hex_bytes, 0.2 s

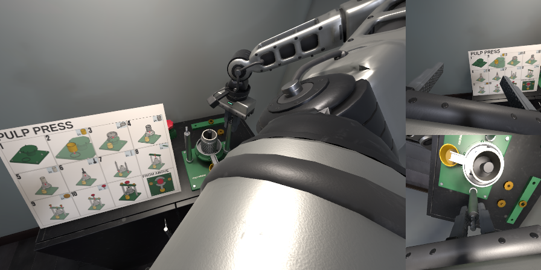R 95 396 413, -1 100 0, -73 0 69, 19. L -404 132 3, -26 39 88, 94 30 14, 110. Base. Head -57 47. Camera 555, 0 73 68, 100 0 0

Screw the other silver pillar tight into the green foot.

8007FF82F800800800E3A800800800800800800000800800800800800
